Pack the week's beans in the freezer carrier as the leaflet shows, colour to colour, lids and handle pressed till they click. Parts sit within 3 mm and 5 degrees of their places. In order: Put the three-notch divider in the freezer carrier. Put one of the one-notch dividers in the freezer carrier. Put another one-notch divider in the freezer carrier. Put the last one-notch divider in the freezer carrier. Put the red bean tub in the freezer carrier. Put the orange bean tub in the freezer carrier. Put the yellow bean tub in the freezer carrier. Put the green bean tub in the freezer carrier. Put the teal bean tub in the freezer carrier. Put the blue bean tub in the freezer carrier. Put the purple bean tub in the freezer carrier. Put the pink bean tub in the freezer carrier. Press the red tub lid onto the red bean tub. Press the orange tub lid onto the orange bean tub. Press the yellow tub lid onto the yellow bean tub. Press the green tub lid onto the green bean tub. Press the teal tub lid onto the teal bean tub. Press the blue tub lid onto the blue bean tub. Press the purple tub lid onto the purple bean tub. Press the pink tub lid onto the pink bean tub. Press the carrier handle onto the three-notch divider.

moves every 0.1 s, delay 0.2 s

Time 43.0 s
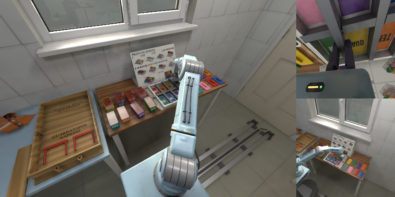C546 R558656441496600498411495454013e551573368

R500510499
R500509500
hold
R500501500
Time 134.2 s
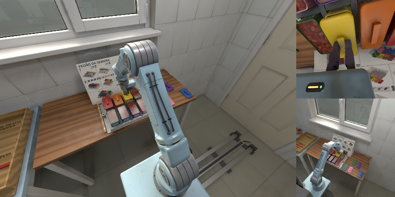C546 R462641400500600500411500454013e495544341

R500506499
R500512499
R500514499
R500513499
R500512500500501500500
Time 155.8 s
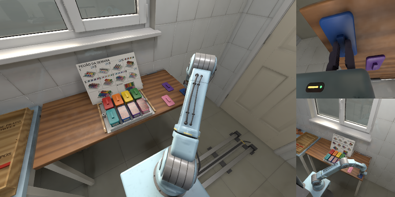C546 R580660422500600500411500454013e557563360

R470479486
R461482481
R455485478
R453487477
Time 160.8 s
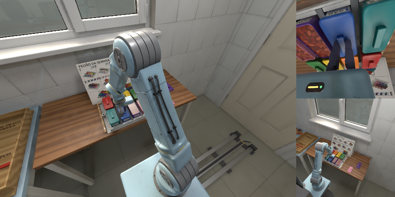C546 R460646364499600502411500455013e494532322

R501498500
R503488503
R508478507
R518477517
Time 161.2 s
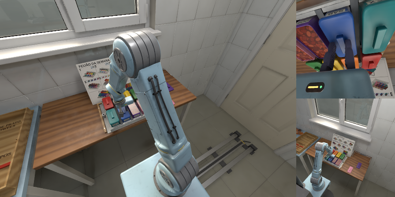C546 R460645364499600502411500455023e494532322

R528482526500499500503
R535490532
R537497534
R537502534499500500500
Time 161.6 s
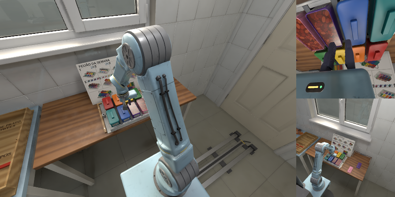C546 R468637370499600502411500455024e501529321

R537504534
R538504535
R537505535
R538505535
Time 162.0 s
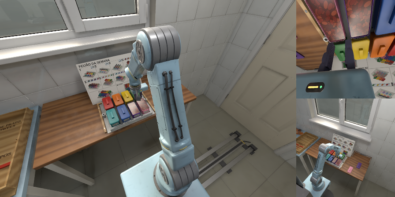C546 R484636385499600501411500454026e508531329

R537505535500499500500
R536505535
R536505535
R537506535
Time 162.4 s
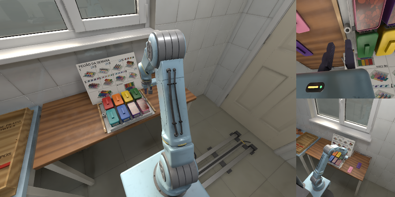C546 R501638400499600501411500454026e515536339

R537506535
R538506536500500499500
R537506535
R536507535500500500500
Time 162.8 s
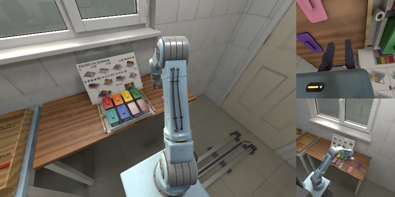C546 R517641416499600501411500453026e522544349

R536509535
R535511533
R531513529
R523515522500500500500
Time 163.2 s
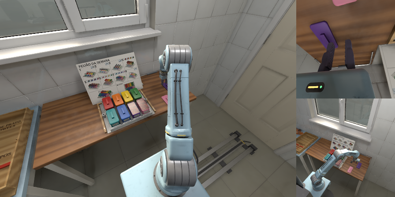C546 R533644431500600500412500453026e530555359

R515516515
R507510507
hold
hold
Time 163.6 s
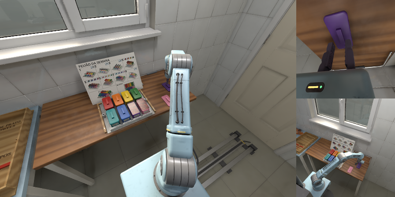C546 R544650441500600500412500453026e536567367

hold
hold
R498511501500499500500
R497520503
R498522503
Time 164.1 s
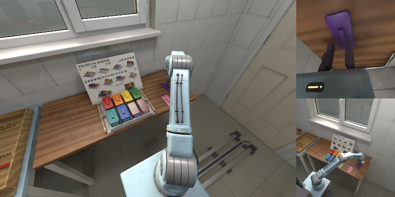C546 R544651441500600500412500453026e537568367

R500517502500500500495
R501512501
R502506502500500500476
hold
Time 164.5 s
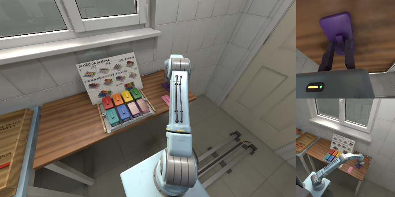C546 R544659442500600500412500452024e536572370

R501500501
hold
hold
hold
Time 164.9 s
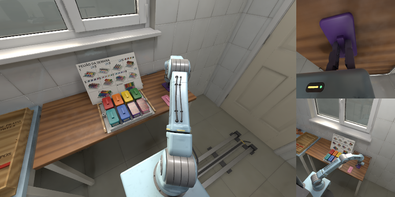C546 R544661443500600500412500452013e537574371

R496489490
R490479478
R480474469
R472479465
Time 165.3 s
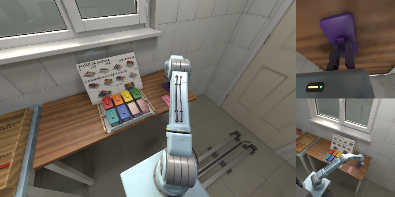C546 R544659441500600499412500452013e537571369

R467482462
R465484462500500500500
R464486462
R464488463
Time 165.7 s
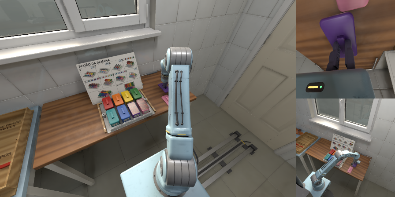C546 R533650427500600500412500452013e530554359

R464489463499501500500
R463489463
R462489463
R463490463
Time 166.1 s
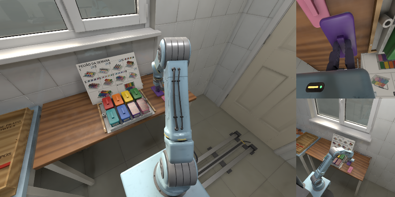C546 R517644411500600500412500453013e522542347

R462491463
R462492463500501500500
R462493463
R462494463
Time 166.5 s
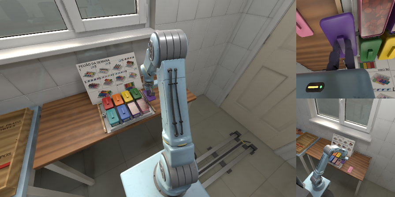C546 R500640394500600500412500453013e514534336

R464497466
R467501468
R476507476
R485510485
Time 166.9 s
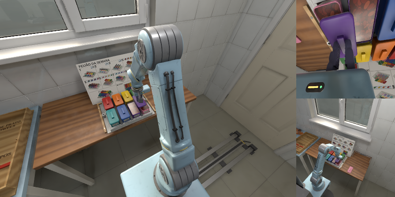C546 R484638379500600500411500454013e507530326

R492508493
R498502498500501500500
R500500500
hold
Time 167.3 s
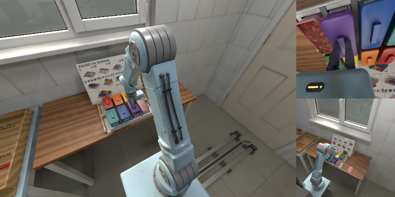C546 R476641371500600500411500454013e503530324

R500501500
R500507500500499500500
R500514500501499501500
R500514501
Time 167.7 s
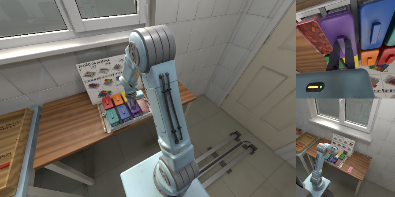C546 R476641371500600500411500455013e503530324

R501512500
R500512500
R500514500
R500515500
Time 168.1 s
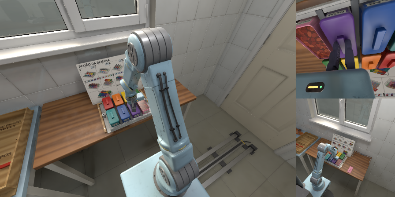C546 R476646372499600501411500454013e502532327

R500514500
R500509500
R500503500
R500498500
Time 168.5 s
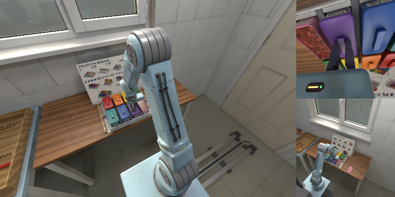C546 R476646372499600502411500454013e501532327

R500494500
hold
hold
hold
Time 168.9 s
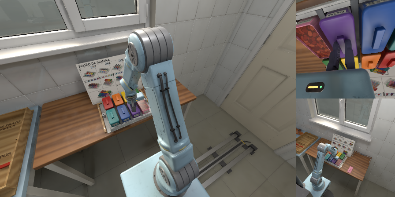C546 R476645371499600501411500454013e502531326

R501498500
R501499500
R500503500
R499506500500500500510
R500504500
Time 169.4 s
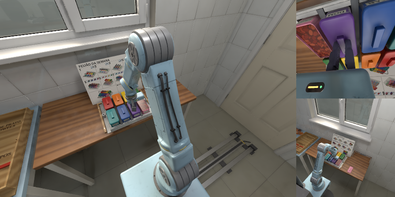C546 R476645371499600501411500454013e502531326

R500501500
hold
R501498500
R504486501
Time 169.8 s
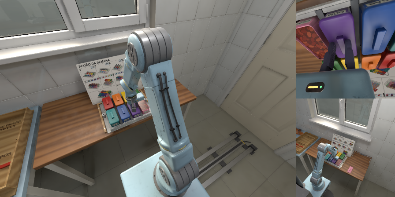C546 R476646371499600501411500454023e502532327

R509475503500500500503
R520476508
R531484514
R539495519
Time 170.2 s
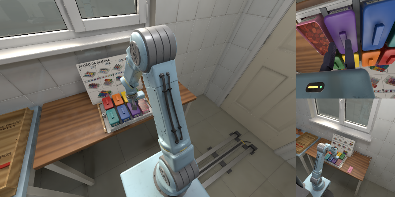C546 R478641372499600501411500454023e504529324

R544504522
R547510523
R547511522
R546510521500500499500
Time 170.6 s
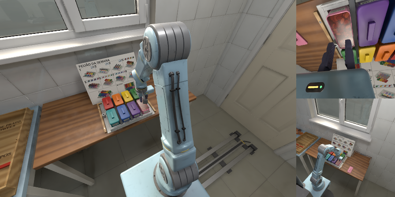C546 R494637379499600501411500454026e513528325

R546510522
R548510523
R547510521
R544512520
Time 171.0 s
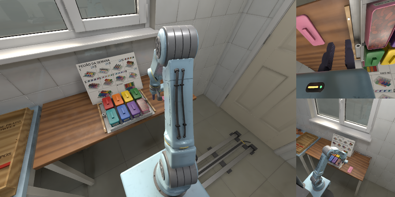C546 R515642389500600501411500454026e521532333

R541513519500501500500
R530515513
R519515508
R509509504
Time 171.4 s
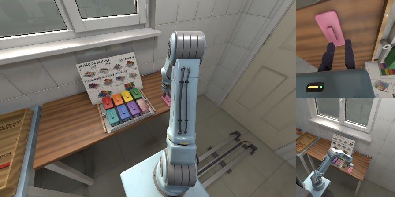C546 R534647398500600500411500454026e531537341

hold
R500500500
hold
hold
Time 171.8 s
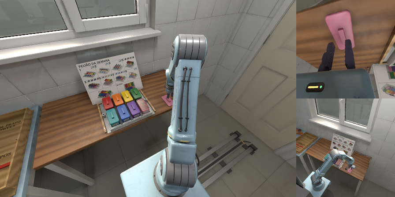C546 R540651400500600500411500455026e534540345

R499501500
R498510503
R497519505
R497521504
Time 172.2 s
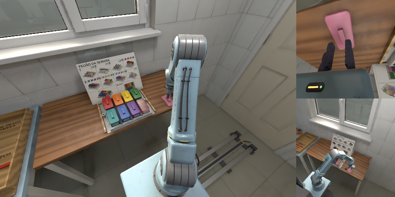C546 R539652400500600501411500455026e534540345

R499517502500500500495
R501511501
R503506501500500500474
hold
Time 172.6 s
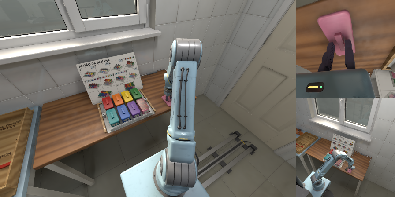C546 R538660402500600500411500455023e534545350

R501500501
hold
hold
hold
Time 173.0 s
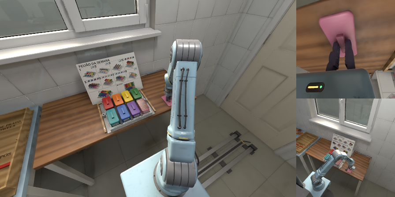C546 R539660402500600500411500455013e534546351

R494490496
R486480493
R476476488
R468478485
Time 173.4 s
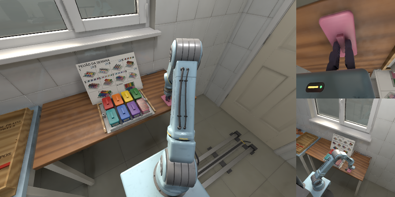C546 R537658401500600500411500455013e533545350

R463480482
R460481480
R460483480499499500500
R460484481
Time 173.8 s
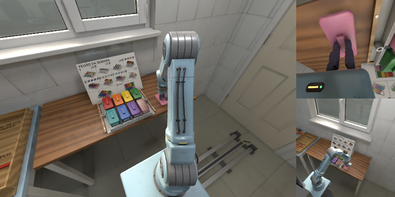C546 R523648394500600501411500455013e526537341

R458485481
R459486481
R464490483500500500500
R468494484
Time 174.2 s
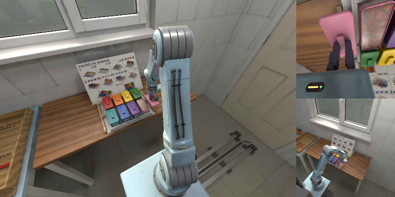C546 R505641386500600500411500454013e517532332

R477501489
R485506493
R493505497
hold
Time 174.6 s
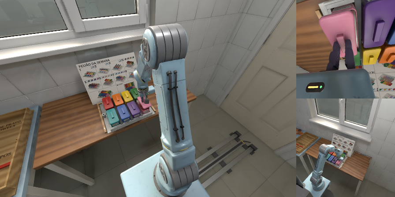C546 R493640380500600500411500454013e511530327

hold
hold
R500506500
R499512501
R499514501
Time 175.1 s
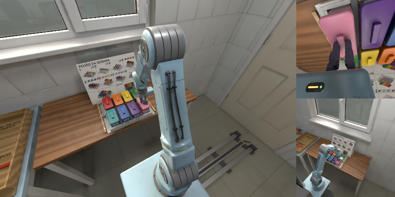C546 R492641380500600500411500454013e510530328

R500512500
R501512500
R501513500
R502514500
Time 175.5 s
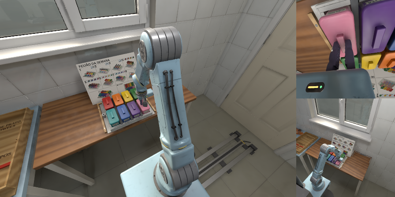C546 R491646380500600500411500454013e509532331

R502513500
R502508500
R502502500
R502498500
